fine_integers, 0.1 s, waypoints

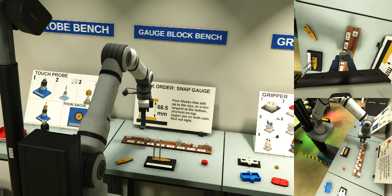R 659 -34 132, 0 0 -100, 96 30 0, 23. Camera -891 -437 847, 91 23 -35, 25 -97 3
65909,-3417,13193,18626,25258,12,2334

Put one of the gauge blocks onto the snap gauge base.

58471,-9712,15935,20365,23973,-3,0
